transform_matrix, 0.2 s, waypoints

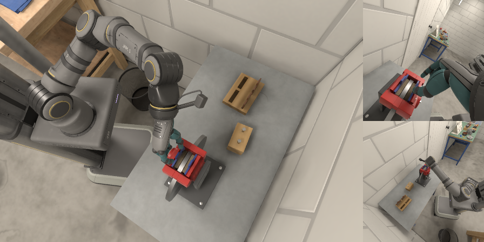R 480 -133 315, 30 -19 -93, -43 -90 5, 18, tips 13 17 105, 13 60 105, 5 36 57. Base. Camera 554 -234 846, -12 33 -94, 99 12 -9
matrix: 0.851 -0.428 0.304 0.480 -0.385 -0.902 -0.194 -0.133 0.357 0.048 -0.933 0.315; gripper: 0.018; thumb: 0.013 0.017 0.105; index: 0.013 0.060 0.105; middle: 0.005 0.036 0.057
base: 0.000 0.000 0.000

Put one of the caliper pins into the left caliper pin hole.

matrix: 0.851 -0.429 0.303 0.480 -0.386 -0.902 -0.194 -0.133 0.357 0.048 -0.933 0.324; thumb: 0.013 0.018 0.105; index: 0.013 0.061 0.106; middle: 0.005 0.037 0.062
